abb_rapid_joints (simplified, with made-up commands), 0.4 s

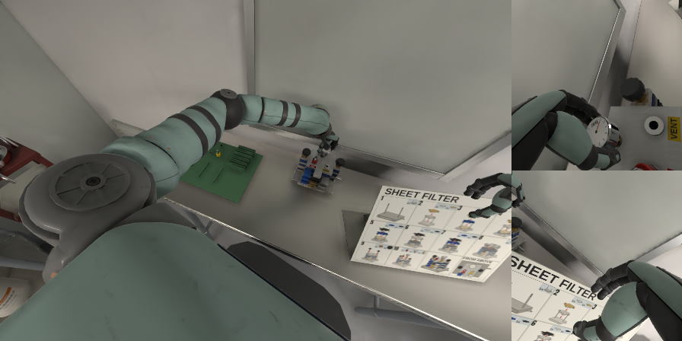R joints 95 87 -94 126 84 -67 88, 443 -269 336, 0 -1 -100, 100 1 0, 43, tips 12 12 104, 18 67 105, 3 67 106. L joints 75 31 -84 62 84 -44 36, 607 59 163, 0 0 -100, -85 52 0, 43, tips 13 -13 105, 17 -69 105, 2 -69 106. Torso joints 440. Base. Head 33 54. Camera 56 39 674, 50 32 -81, 54 -84 0
T_ROB_R: MoveAbsJ [94.7,87.1,-93.9,126.2,83.8,-67.4,87.9], v10, fine, tool0;
T_ROB_R: g_MoveTo 42.6;
T_ROB_R: Set_thumb [12.4,11.5,104.2];
T_ROB_R: Set_index [17.7,66.8,104.9];
T_ROB_R: Set_middle [3.1,66.8,105.6];
T_ROB_L: MoveAbsJ [75.1,30.5,-84.1,62.3,83.9,-43.8,35.6], v10, fine, tool0;
T_ROB_L: g_MoveTo 43.0;
T_ROB_L: Set_thumb [13.2,-13.2,104.6];
T_ROB_L: Set_index [17.2,-69.0,105.2];
T_ROB_L: Set_middle [2.5,-68.5,105.9];
Set_torso [440.1];
Set_base [0.0,0.0,0.0];
Set_head [32.6,53.5];

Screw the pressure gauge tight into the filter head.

T_ROB_R: MoveAbsJ [94.8,87.1,-93.9,126.2,83.9,-67.4,87.8], v10, fine, tool0;
T_ROB_R: g_MoveTo 42.7;
T_ROB_R: Set_thumb [12.6,11.2,104.2];
T_ROB_R: Set_middle [2.6,67.4,105.5];
T_ROB_L: MoveAbsJ [78.1,20.3,-85.4,58.8,71.0,-78.1,108.4], v150, fine, tool0;
T_ROB_L: g_MoveTo 51.3;
T_ROB_L: Set_thumb [13.2,-7.5,104.6];
T_ROB_L: Set_index [18.2,-71.1,105.3];
T_ROB_L: Set_middle [3.7,-72.0,105.7];
Set_base [0.1,0.0,0.0];
Set_head [32.5,53.5];
